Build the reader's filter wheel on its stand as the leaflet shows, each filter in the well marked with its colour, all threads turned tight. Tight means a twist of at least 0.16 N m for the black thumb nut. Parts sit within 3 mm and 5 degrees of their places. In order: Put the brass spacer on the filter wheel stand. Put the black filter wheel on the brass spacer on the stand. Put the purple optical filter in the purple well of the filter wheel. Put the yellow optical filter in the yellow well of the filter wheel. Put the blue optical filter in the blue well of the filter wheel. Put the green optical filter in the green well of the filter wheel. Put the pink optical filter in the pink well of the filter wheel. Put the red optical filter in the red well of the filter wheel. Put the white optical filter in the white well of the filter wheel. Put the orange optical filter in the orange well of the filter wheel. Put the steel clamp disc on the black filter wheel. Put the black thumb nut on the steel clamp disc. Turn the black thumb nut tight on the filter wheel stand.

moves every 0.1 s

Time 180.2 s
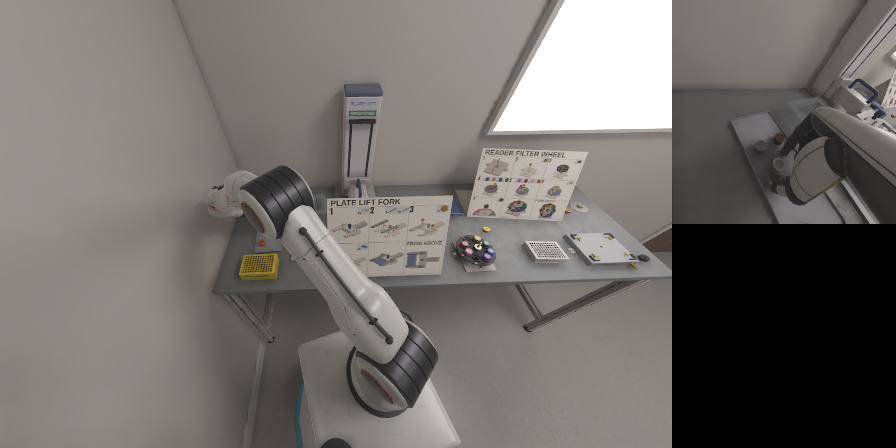C548 R427686414488598513575500567020t522537676i521597678m509561605r486557594l469555585e478566321

hold
Rt500503500i500498500
Rt500504500i500497500
hold
Rt500503500i500497500
Rt500503500i500497500
Ri500496500
Rt500503500i500496500
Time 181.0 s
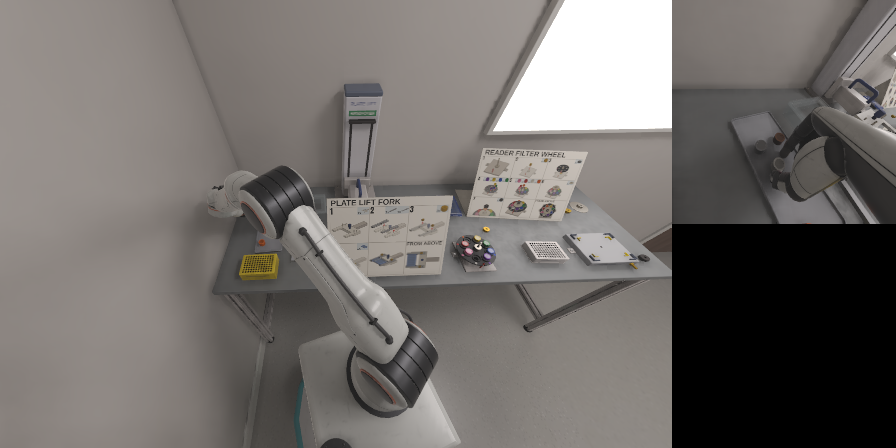C548 R427686414488598513575500567012t522543676i522592678m509561605r486557594l469555585e478566321

Rt500503500i500496500
Ri500496500
Rt499503500i500496500
Rt499500500i500499500
Rt500504499i500496499m500501498r500500498l501500498
Rt501508498i501492498m500499495r500500496l501501496
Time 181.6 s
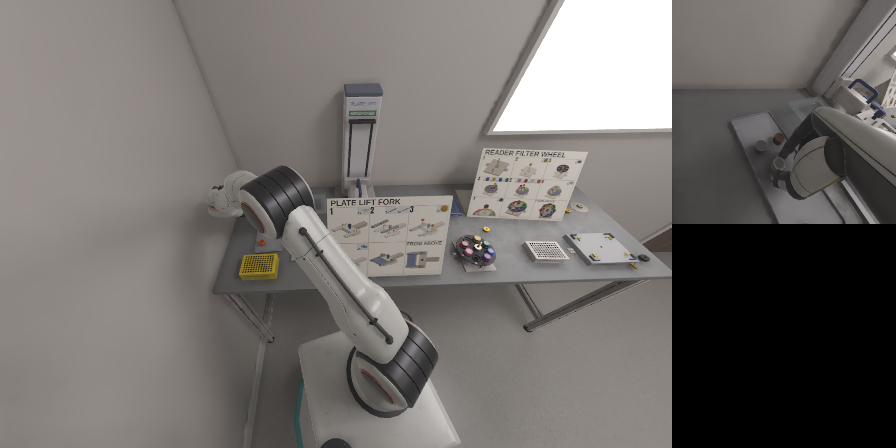C548 R427685414488598513575500567009t521545677i522589678m509561605r486557593l469555584e478566321

Rt501509497i501491497m500499495r500500496
Rt501510497i502491497m500500495r500500496l501501496
Rm500500495r500500496l501501496
Rt501510498r500500496
Ri501491498m500500496r500501496l500501497
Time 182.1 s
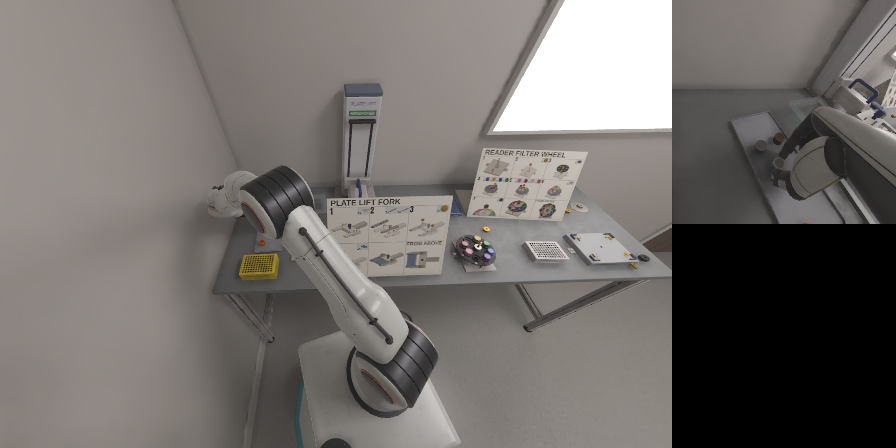C548 R427686414488598513575500567007t522547676i523587678m509561597r486557587l470557578e478566321

Rm500500496r500501496l500501497
R501498500
R501494500m500500496r500501496l500501497
R501488499500499500500
R502480498m500501497r499501497l500501498
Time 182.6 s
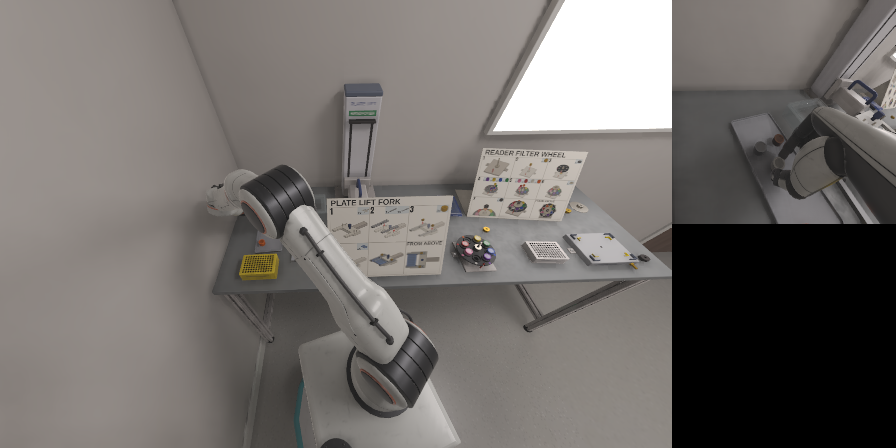C548 R427683414488598513574500567007t522547676i522588678m510562592r486558581l469559574e478565320

R502472497
R503464496500498500500m500502498r499502499
R504456494500497500500
R508452492500496500500
R511453489499495499500
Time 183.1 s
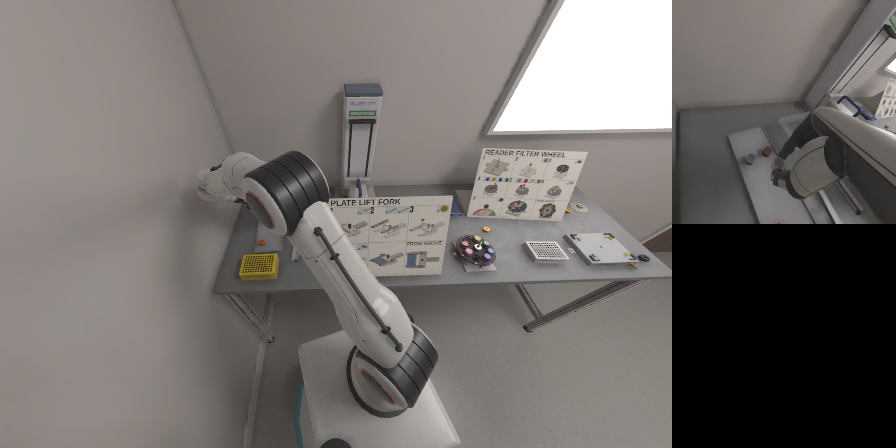C548 R429663412487598513571500571008t522547676i522588678m510564589r485560580l469559573e486554314

R516456486499493499500
R521461483499491498500
R527469479498489497500
R531474475497487496500
R535479470496486496500
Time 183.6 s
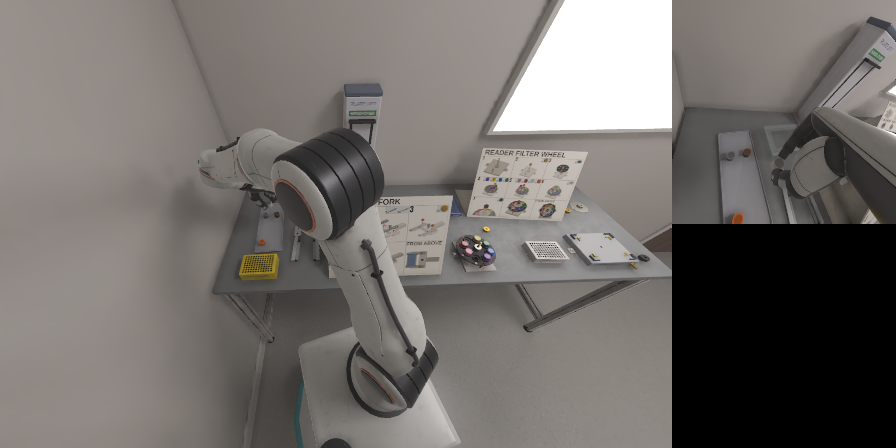C548 R441643401490599508556499583008t522547676i522588678m510564589r485560580l469559573e502539300

R537482467495486495500
R539484466495486494500
R538486466494487494500
R538487466494488494500
R538488466493488493500
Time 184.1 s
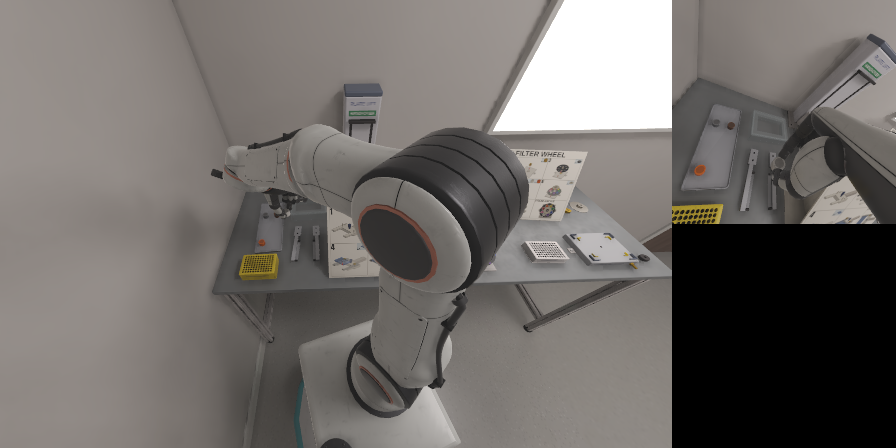C548 R462635382499600498532502595008t522547676i522588678m510564589r485560580l469559573e523531281

R538489467492490492500
R540490469492491492500
R542492472491493492500
R546495476490496492500
R548499483489500492500
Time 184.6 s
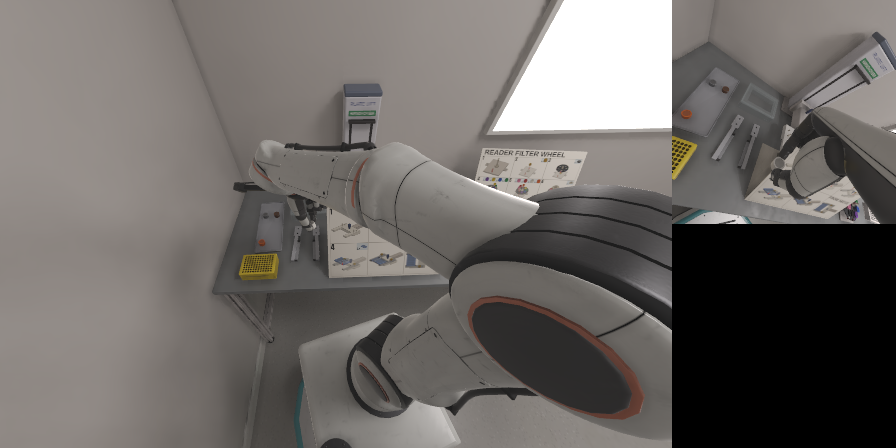C548 R485631366513598485518512598008t522547676i522588678m510564589r485560580l469559573e537531265

R551501489489503493500t502509498r500501499
R552503495491506495500
R553505499493508496500
R554505500495509497500
R553503501497509498500
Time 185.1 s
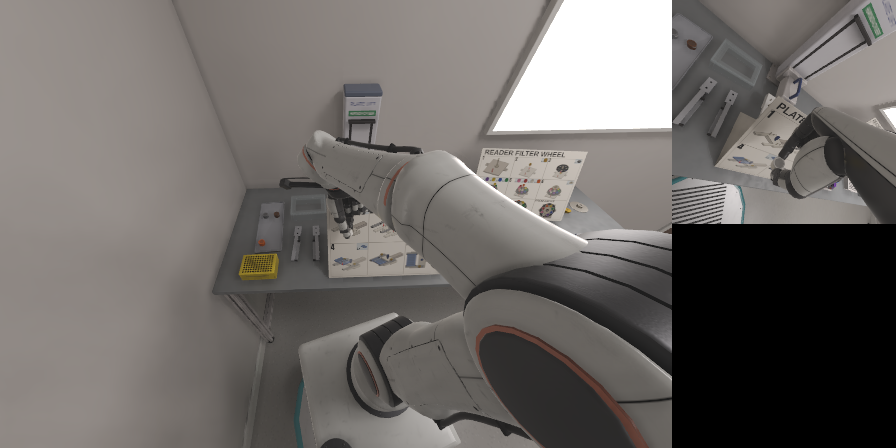C548 R514633362517594469529525592008t522547676i522588678m510564589r486561580l469559573e537532259

R554502500500508499500
R554501499502507499500
R556500498503507499500
R556500498504506500500
R556499498505506500500
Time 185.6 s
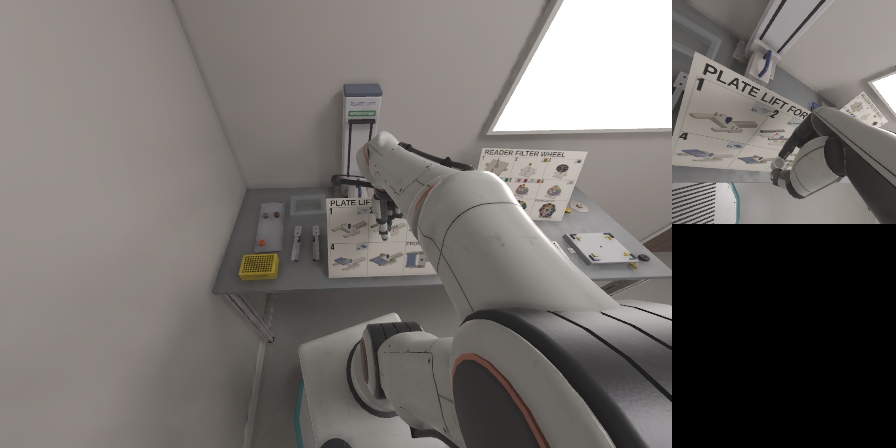C548 R544634361510595469541524588008t522547677i522588678m510564589r486561580l469559573e531533251

R555498498506506500500
R555498498507506501500
R555498499507505501500
R555498500507505501500
R556498500508506502500
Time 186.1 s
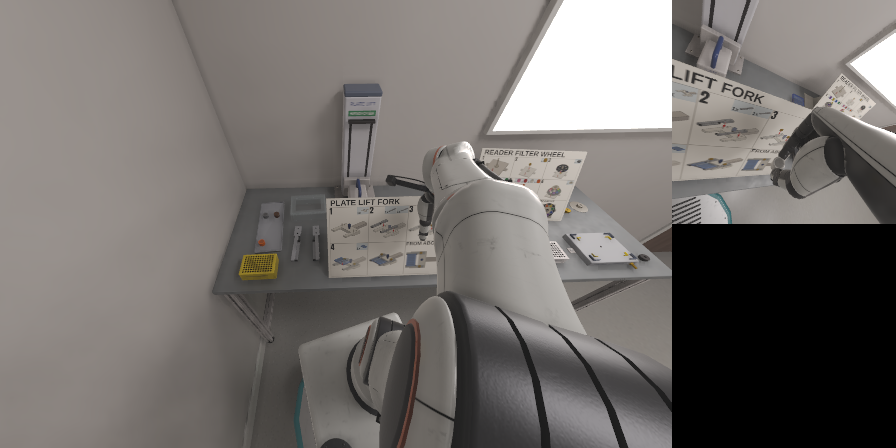C548 R573633361503598480548516586008t522547677i522588678m510564589r486561580l469559573e521533252

R556498500508506502500
R556499501508506502500
R556500502508506502500
R555503502508506502500
R553508503508506502500
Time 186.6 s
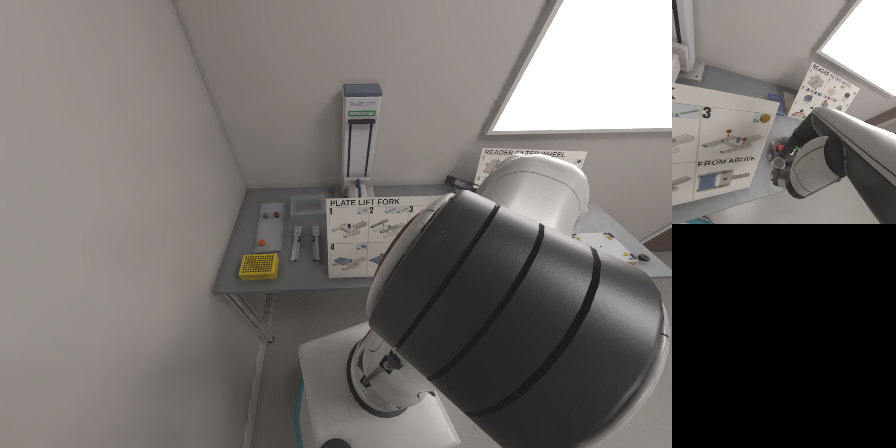C548 R602634362494600494556508582008t522547677i522588678m510564589r486561579l469559573e523531267

R550512503508506502500
R545517503507505502500
R540521503506505502500
R533526503505505501500
R529530504505505500500
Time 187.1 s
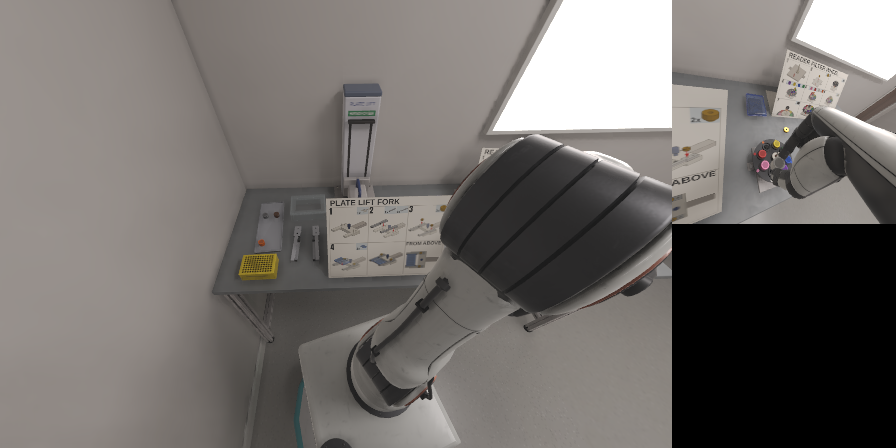C548 R625644364488599506563503578008t522547677i522588678m510564589r486561579l469559573e540531280

R524535504504505500500
R521538503503505500500
R516540503502505500500
R512538503502504500500
R508532502502503499500
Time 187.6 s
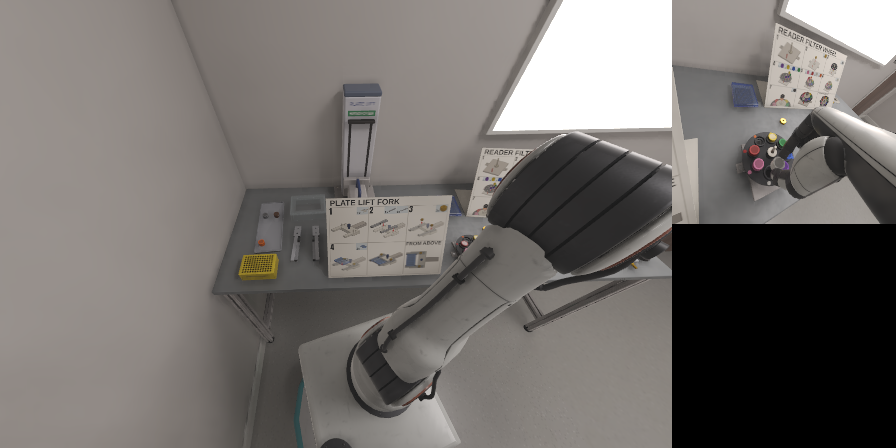C548 R635664366487599511568501573008t522547677i522588678m510564589r486561579l469559573e556536289

R505524501501503499500
R501515501
R500509502
hold
R500500500
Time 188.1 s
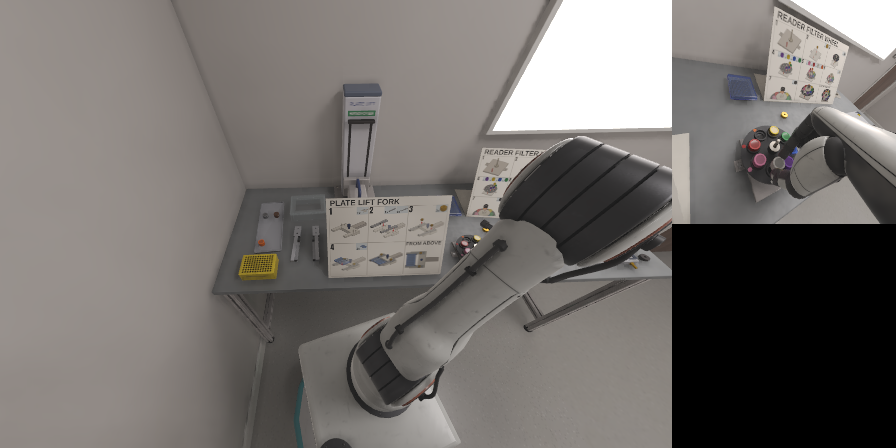C548 R636673366487599511570501571008t522547677i522588678m510564589r486561579l469559573e561538293

hold
hold
hold
hold
R498499501
hold
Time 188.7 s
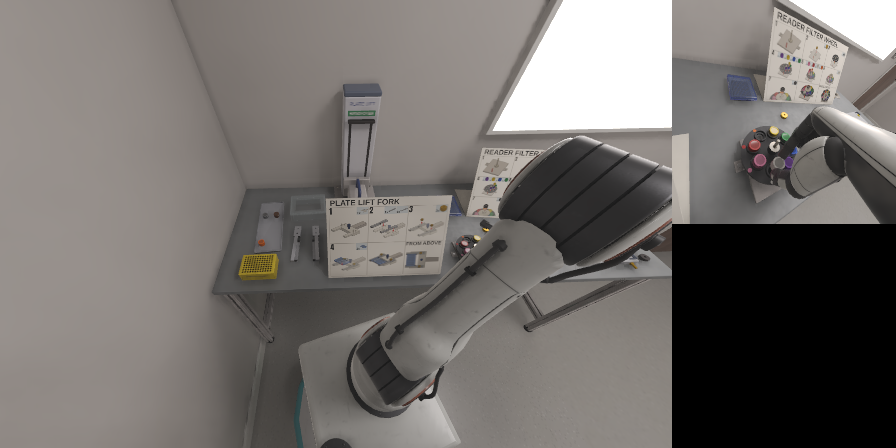C549 R633670367488599512571500570008t522547677i522588678m510564589r486561579l469559573e557536294

R498500500
hold
R499499500
hold
R499499500
R499500499500499500500
R499500499500498500500
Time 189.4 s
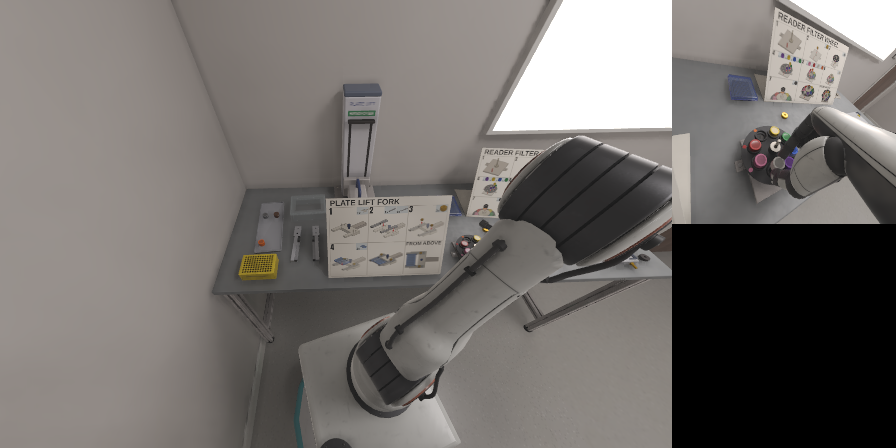C548 R636673366487599512570501572008t522547677i522588678m510564589r486561579l469559573e561538293

R499501499
R499502499500499500500
R499503499
R500503499
R499504500
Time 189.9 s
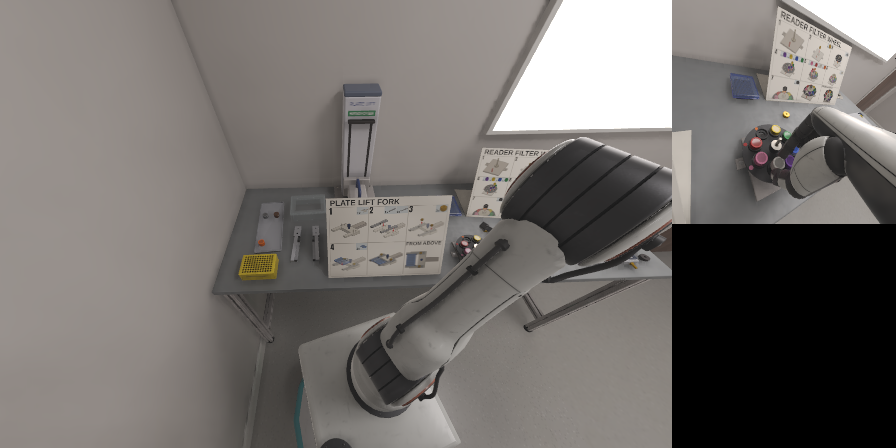C548 R636674366487599511569501573008t522547677i522588678m510564589r486561579l469559573e562539293

R499504500
R499504500
R499503499
R499503500
R499503500
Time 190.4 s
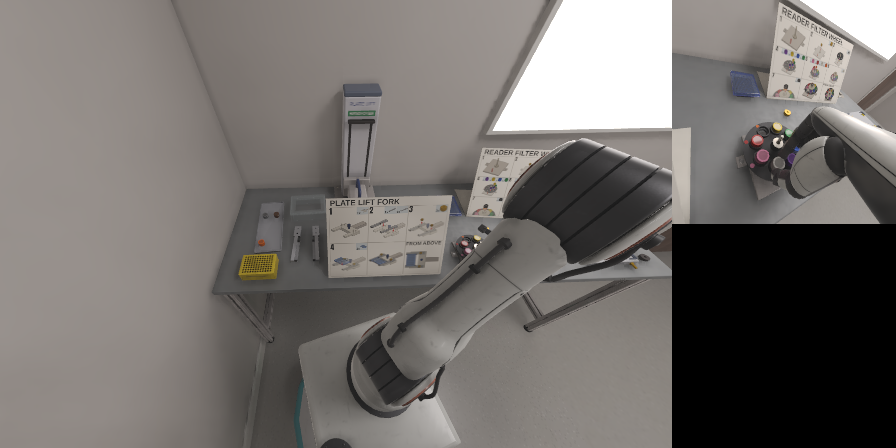C548 R636677366487599511569501573008t522547677i522588678m510564589r486561579l469559573e563540294

R499503500
hold
hold
Rt501508498i501492498
R499499500t500504499i500496499
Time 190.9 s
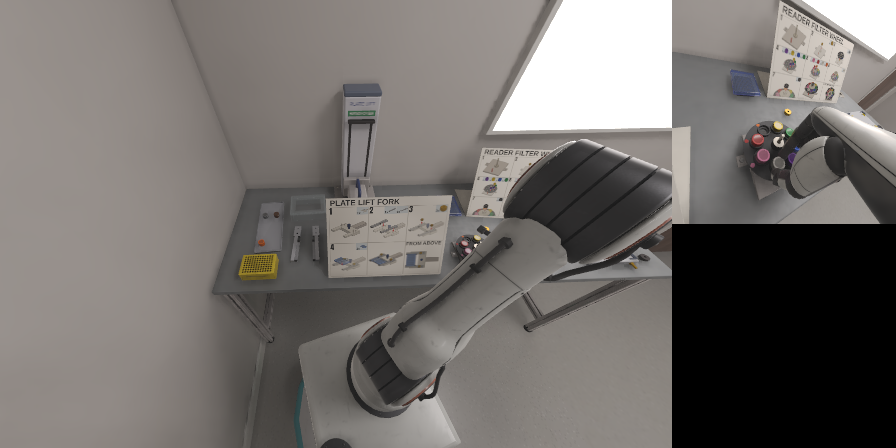C548 R636678366487599511569501573008t522547677i522588678m510564589r486561579l469559573e564540294

R499498500t500499500i500501500
R499498500
R499495500t500498500i500502500
R499491499t500498500i500502500
R499485499t500496500i500504500
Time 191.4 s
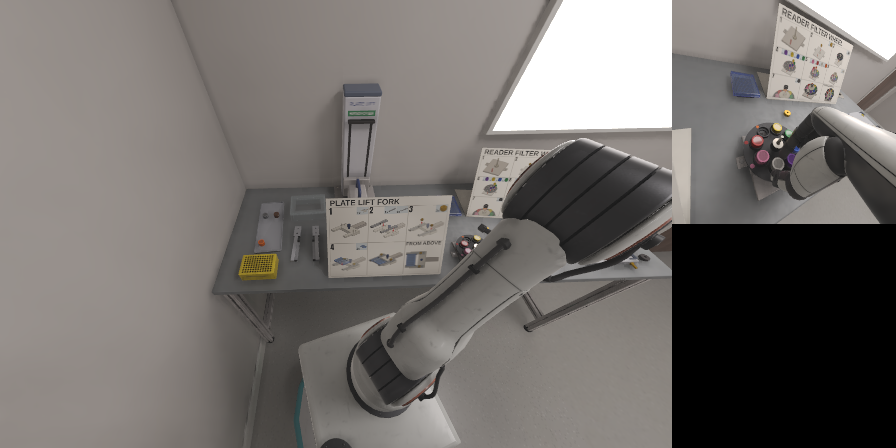C549 R633673366487599511570501572011t522544677i522590678m510564589r486561579l469559573e559537295

R497480499t500493500i500505500m500498507r500500504l501497504
R491474498499499500500i499504500m500499506r500498505l501496505
R484471497497499501500t499496500m499497511r500497510l501497508
R478469495496500501500m499500505r500499506l501499506
R472470493495500502500r500500505l501500505
